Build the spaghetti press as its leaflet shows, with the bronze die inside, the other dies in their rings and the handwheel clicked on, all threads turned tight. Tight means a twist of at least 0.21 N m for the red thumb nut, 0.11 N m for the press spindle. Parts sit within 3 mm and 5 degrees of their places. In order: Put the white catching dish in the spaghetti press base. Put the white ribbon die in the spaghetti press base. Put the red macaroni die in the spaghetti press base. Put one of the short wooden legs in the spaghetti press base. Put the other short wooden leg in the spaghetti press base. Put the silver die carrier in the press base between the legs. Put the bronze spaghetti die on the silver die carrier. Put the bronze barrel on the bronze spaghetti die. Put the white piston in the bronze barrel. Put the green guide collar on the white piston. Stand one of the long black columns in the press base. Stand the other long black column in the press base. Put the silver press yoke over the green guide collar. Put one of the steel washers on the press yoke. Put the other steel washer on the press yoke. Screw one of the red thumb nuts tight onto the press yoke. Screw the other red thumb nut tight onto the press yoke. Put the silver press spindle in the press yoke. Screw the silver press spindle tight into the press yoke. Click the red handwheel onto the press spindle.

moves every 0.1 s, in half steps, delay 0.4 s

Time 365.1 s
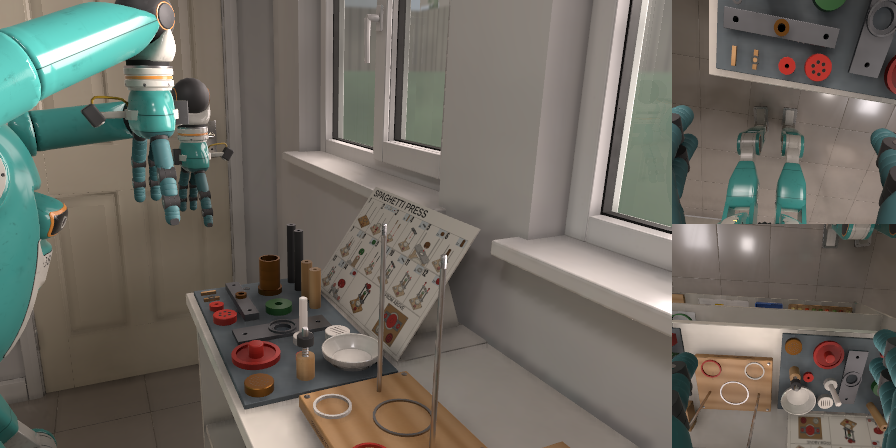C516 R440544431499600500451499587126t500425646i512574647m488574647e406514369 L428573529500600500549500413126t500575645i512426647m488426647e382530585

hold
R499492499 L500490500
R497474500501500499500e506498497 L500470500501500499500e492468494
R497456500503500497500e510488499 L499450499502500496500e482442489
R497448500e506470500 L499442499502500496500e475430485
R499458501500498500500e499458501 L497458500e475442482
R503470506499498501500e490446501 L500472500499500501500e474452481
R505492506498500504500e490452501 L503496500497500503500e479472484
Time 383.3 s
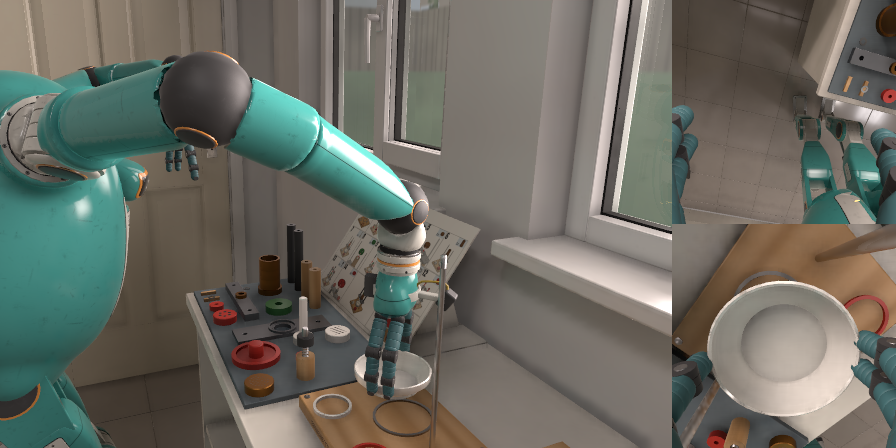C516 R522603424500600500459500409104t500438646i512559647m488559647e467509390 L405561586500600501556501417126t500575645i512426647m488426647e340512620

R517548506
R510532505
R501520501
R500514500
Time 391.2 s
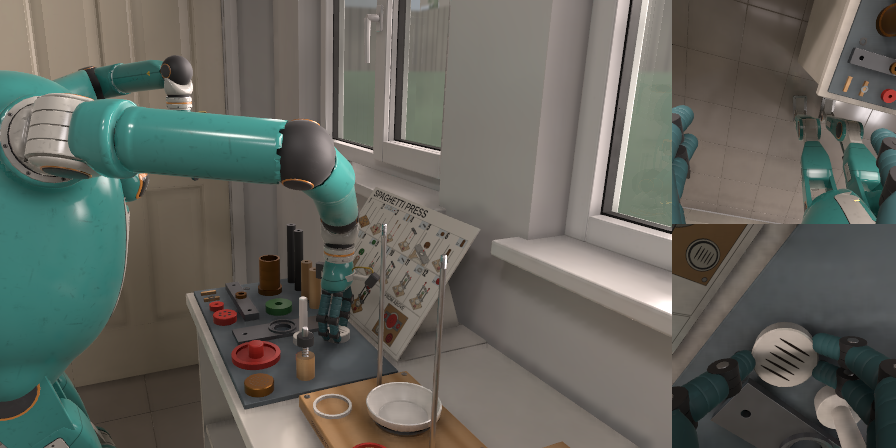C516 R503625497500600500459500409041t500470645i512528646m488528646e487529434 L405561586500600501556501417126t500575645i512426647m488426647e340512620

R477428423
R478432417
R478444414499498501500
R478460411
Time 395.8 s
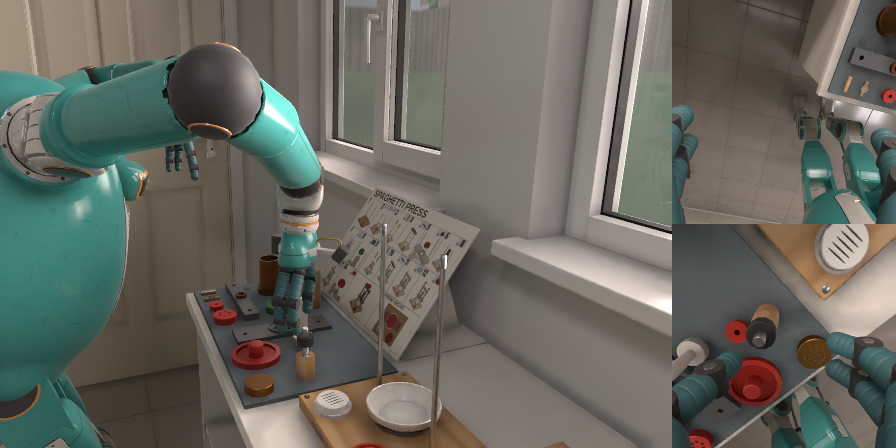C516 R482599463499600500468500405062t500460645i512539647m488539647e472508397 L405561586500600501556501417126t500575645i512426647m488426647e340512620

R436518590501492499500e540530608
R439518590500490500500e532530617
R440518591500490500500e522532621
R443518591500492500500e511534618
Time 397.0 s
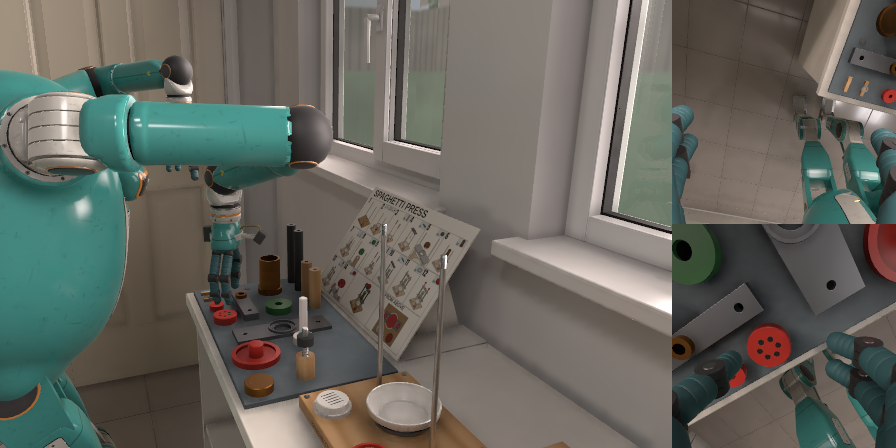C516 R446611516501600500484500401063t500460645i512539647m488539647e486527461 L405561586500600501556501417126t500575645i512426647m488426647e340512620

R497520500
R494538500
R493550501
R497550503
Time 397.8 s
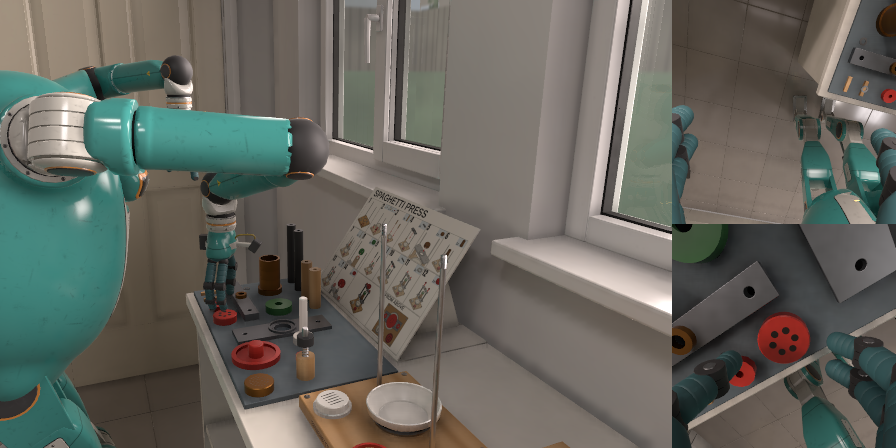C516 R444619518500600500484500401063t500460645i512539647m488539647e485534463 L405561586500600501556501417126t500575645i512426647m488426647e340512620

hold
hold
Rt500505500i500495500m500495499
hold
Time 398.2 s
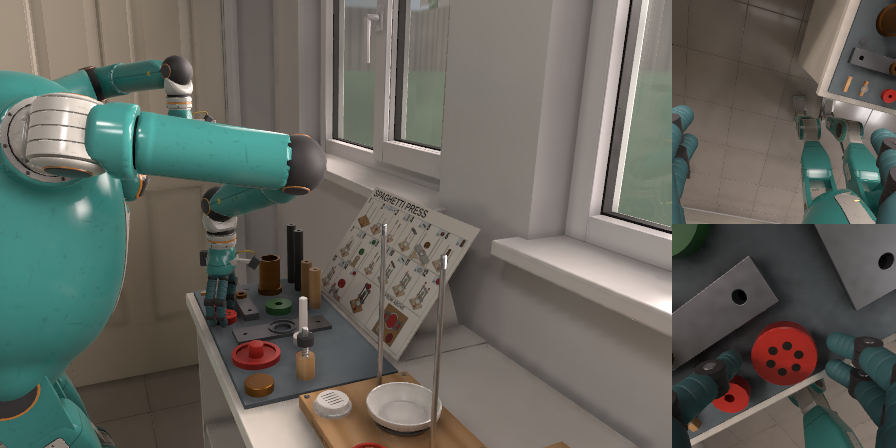C516 R444626518500600500484500401063t500460645i512539647m488539647e484538463 L405561586500600501556501417126t500575645i512426647m488426647e340512620

Rt500505500i500495500m500495500
Rt500505500i500495500m500495500
Rt500505500i500495500m500495500
Rt500505500i500495500m500495500
Rt500505500i500495500m500495500
Rt500505500i500495500m500495500
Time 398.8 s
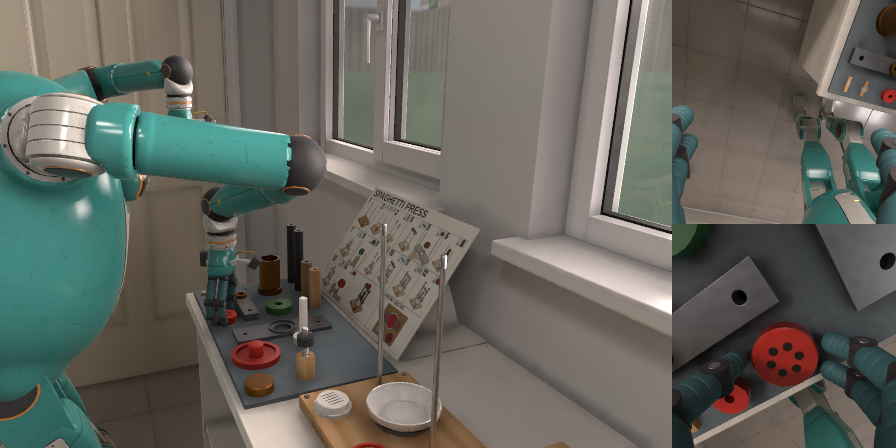C516 R444626518500600500484500401053t500465645i512535647m488535646e484538463 L405561586500600501556501417126t500575645i512426647m488426647e340512620

Rt500501500i500499500m500499500
Rt500506498i500496499m500496499
Rt500511497i500492498m500492498
Rt500514496i500490497m500490497
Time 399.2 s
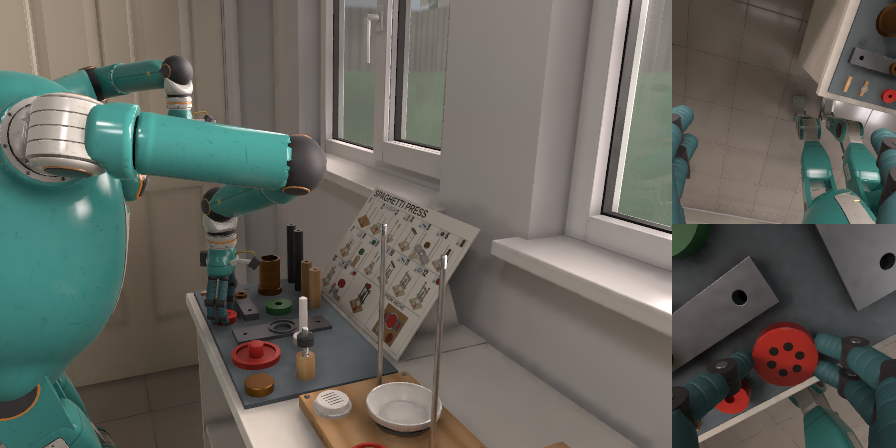C516 R444626518500600500484500401043t500470646i512530647m488529647e484538463 L405561586500600501556501417126t500575645i512426647m488426647e340512620

R501490499m500490498
R503472494i500489498m500490498
R511458476
R522454450500502500500e516456444
R533458426500506500500e517454419
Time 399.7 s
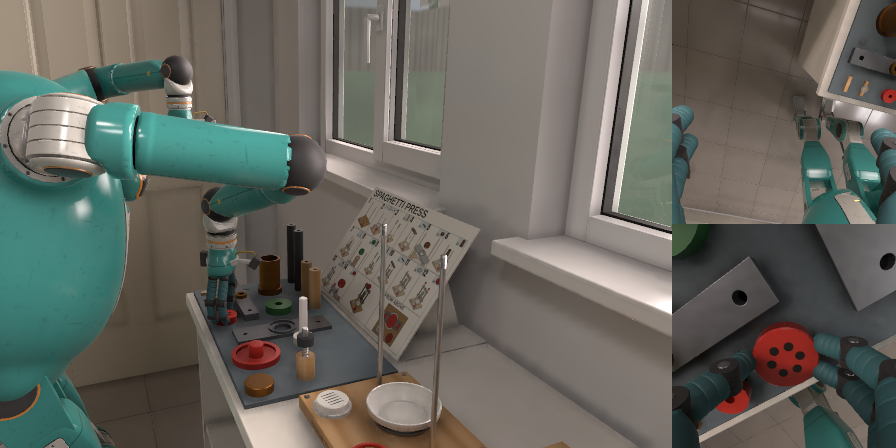C516 R444625518500600500484500401041t500471645i512529646m488528646e484537463 L405561586500600501556501417126t500575645i512426647m488426647e340512620

R540464411499512501500e512456396
R541474402499520501500e504462384
R542480401500528500500e493464378
R539486398499530501500e483468376
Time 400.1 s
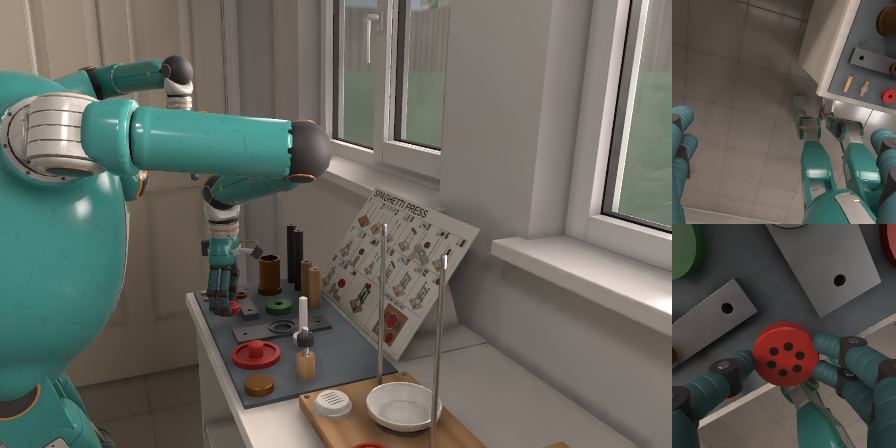C516 R448616508500600500482501402040t500471645i512529647m488528646e487529452 L405561586500600501556500417126t500575645i512426647m488426647e340512620

R538490400499532501500e472468379
R538494400500532500500e461468381
R539498398500532500500e449466383
R539502398499530501500e442466393
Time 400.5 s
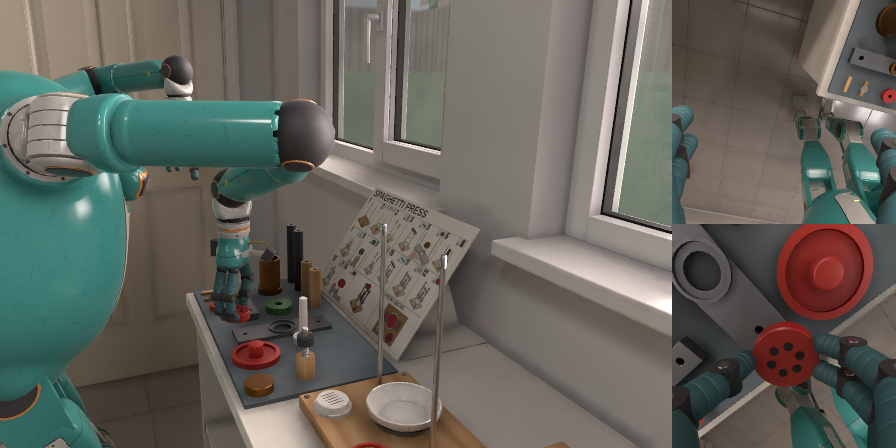C516 R457611486500600500465500406040t500471645i512529647m488528646e486521426 L405561586500600501556500417126t500575645i512426647m488426647e340512620

R542502401499530501500
R548506401497532500500
R553506404499532499500
R560504409500532500500
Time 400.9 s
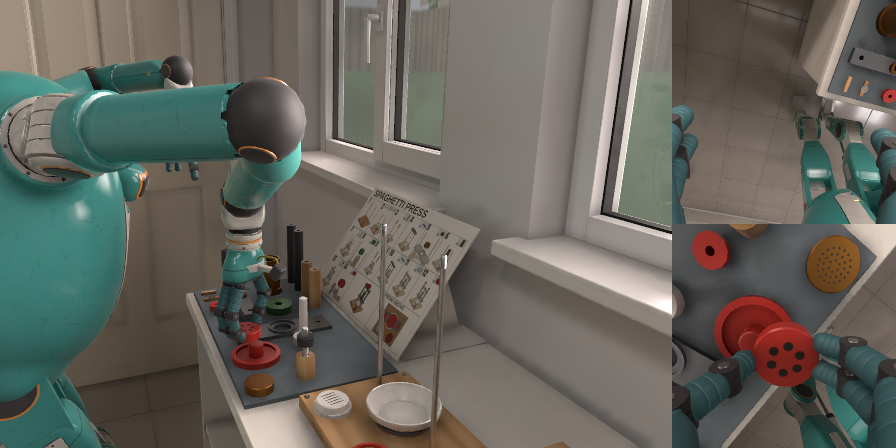C516 R466610461500600500442500419040t500471645i512529647m488528646e476514401 L405561586500600501556500417126t500575645i512426647m488426647e340512620

R564506410500532500500
R567506413499530499500
R571506415497530500500
R574508418499530501500
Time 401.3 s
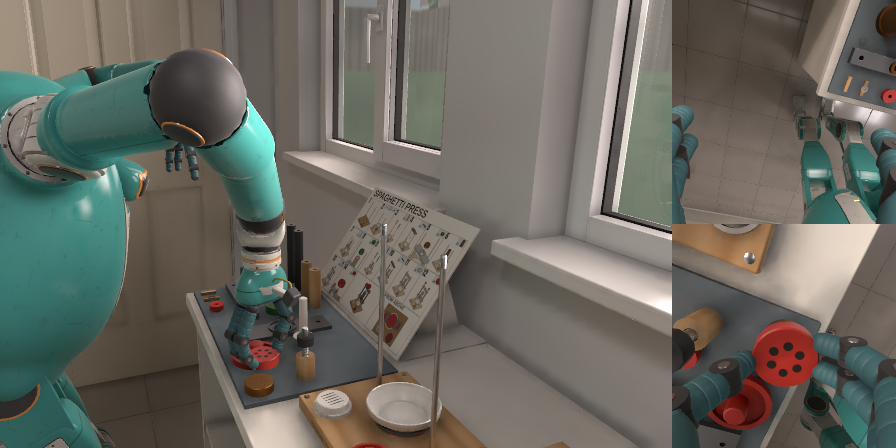C516 R478611440500600500424500435040t500471645i512529647m488528646e462507386 L405561586500600501556500417126t500575645i512426647m488426647e340512620

R577510421500530500500
R579508424499524499500
R579510429499516499500
R570510443500508500500
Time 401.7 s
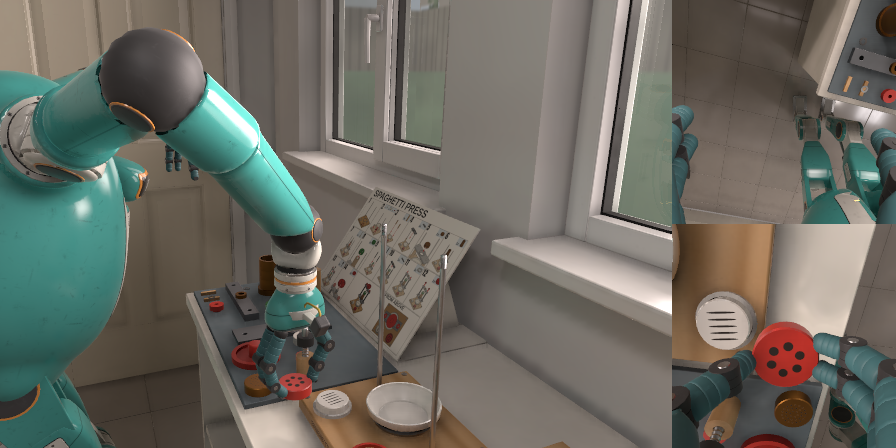C516 R493612421500600500411500454040t500471645i512529647m488528646e456504381 L405561586500600501556500417126t500575645i512426647m488426647e340512620

R555510462500504500500
R538506479
R517502492
hold
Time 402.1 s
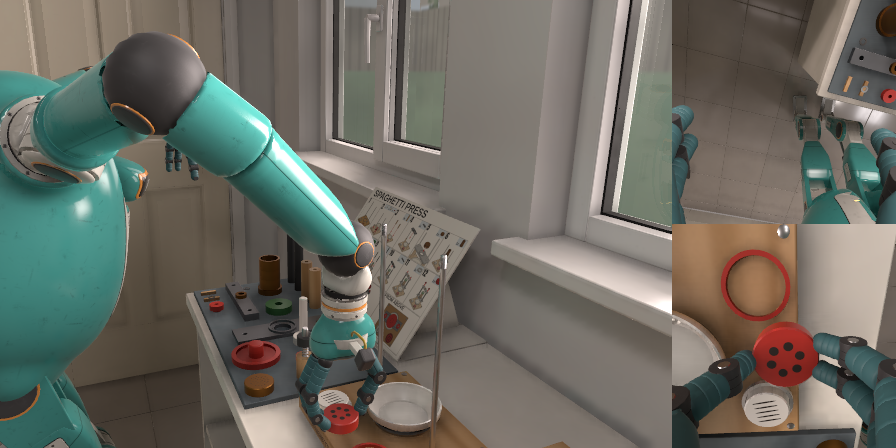C516 R508614407500600500407500463040t500471645i512529647m488528646e458506382 L405561586500600501556501417126t500575645i512426647m488426647e340512620

hold
hold
hold
R506508489
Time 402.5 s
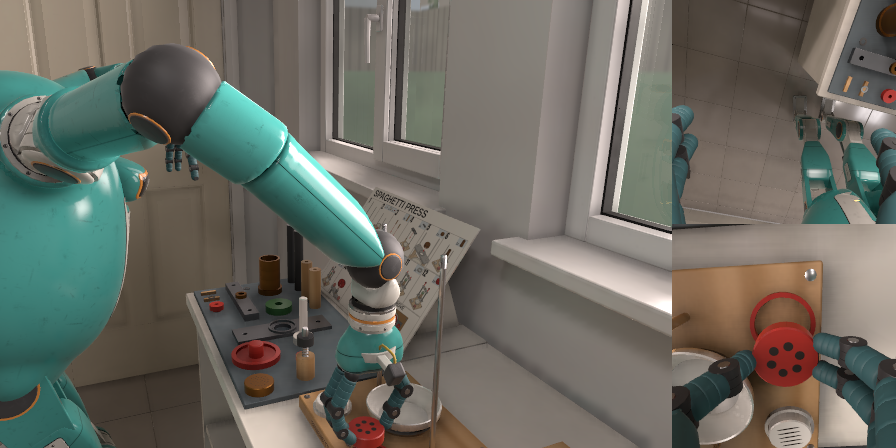C516 R511615405500600500407500464040t500471645i512529647m488528646e460508384 L405561586500600501556501417126t500575645i512426647m488426647e340512620

R511516479497500500500
R509522483
R503520494
R499518499e512506510
R500514500
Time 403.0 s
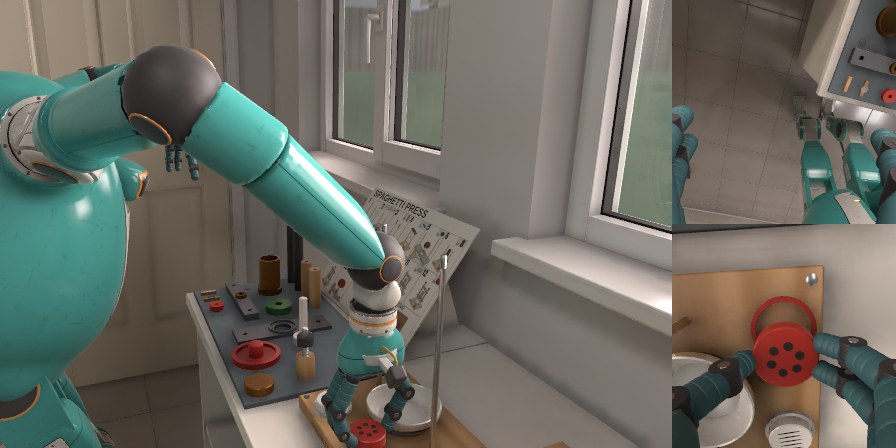C516 R513617403500600499407500464040t500471645i512529647m488528646e461509384 L405561586500600501556501417126t500575645i512426647m488426647e340512620

R501512501
R499514499
hold
hold
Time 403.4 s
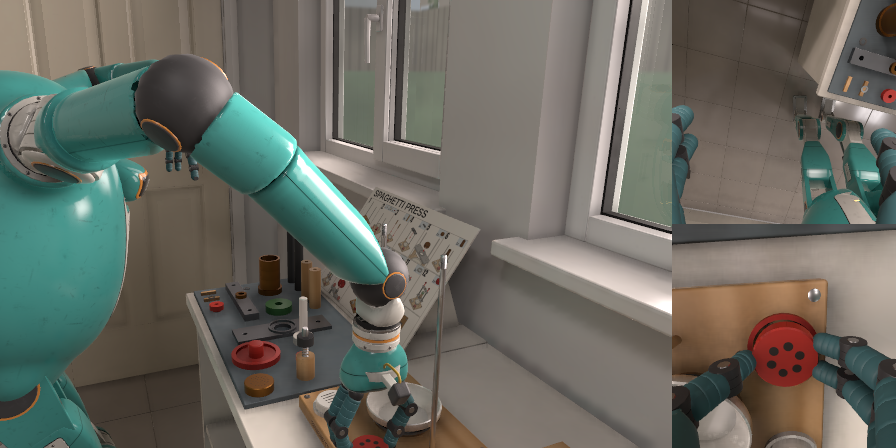C516 R513620403500600499407500464040t500471645i512529647m488528646e463510386 L405561586500600501556501417126t500575645i512426647m488426647e340512620

hold
Rt500510498i500492499m500493499
R500504500t500503500i500497500m500497500
R500502500t500499500i500501500m500501500
R500498500t500498500i500502500m500502500
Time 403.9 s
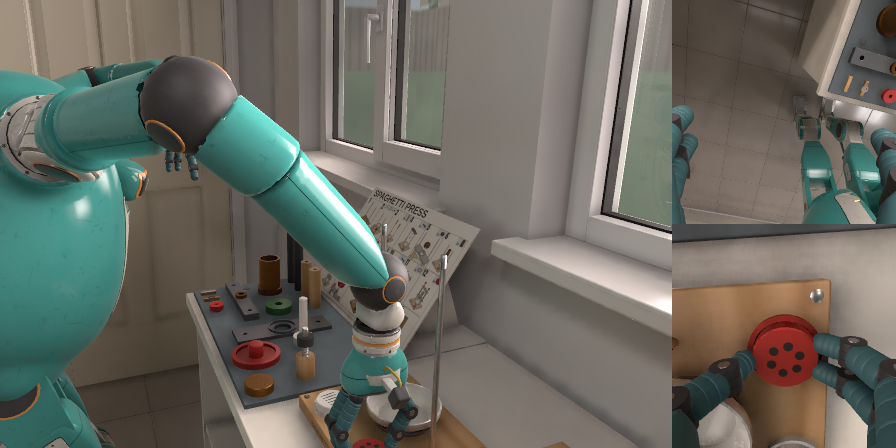C516 R513621402500600498407499464042t500470646i512529647m488529646e464511386 L405561586500600501556500417126t500575645i512426647m488426647e340512620

R499484501t500497500i500504500m500504500
R497466506
R488454522t500498500
R473452544t500498500m500502500
R461456564i500501500
R453458579
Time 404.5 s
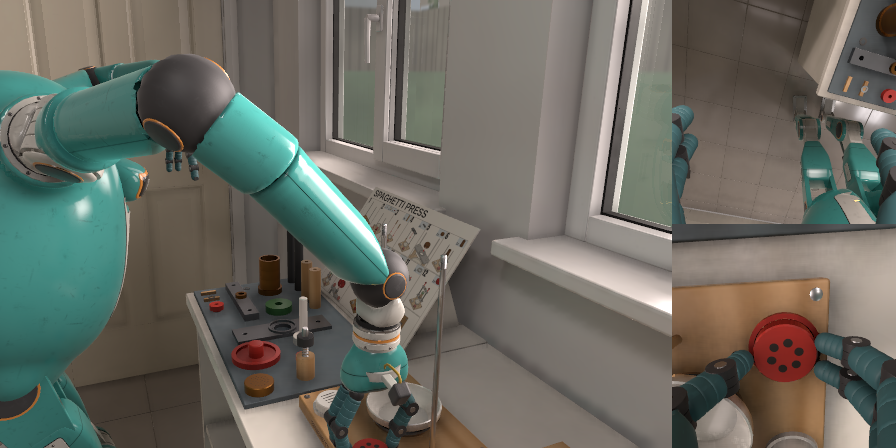C516 R513616403500600499407500464048t500467646i512532647m488532647e462509385 L405561586500600501556501417126t500575645i512426647m488426647e340512620

R450464587500498500500
R451468592
R458472596500498503500
R468474598500496503500
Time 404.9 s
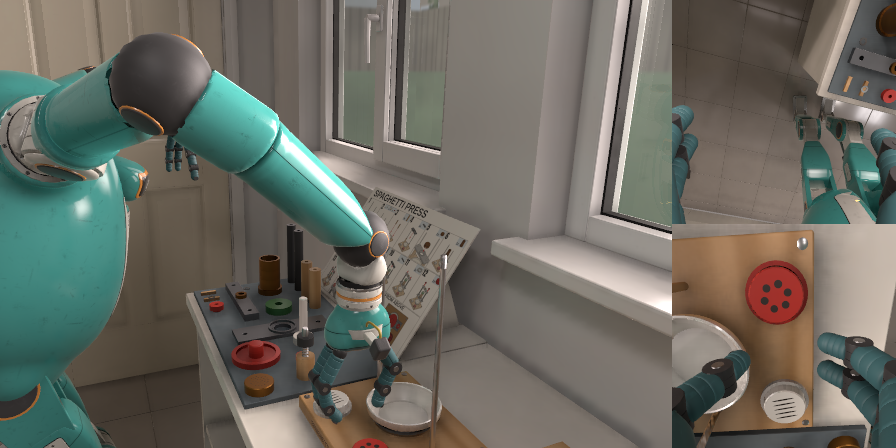C516 R505608416500600499407500464050t500466646i512533647m488533646e458505382 L405561586500600501556501417126t500575645i512426647m488426647e340512620

R476478601
R486482603499496501500e553512552
R493486604499496501500e558510566
R497488606500496503500e558514574
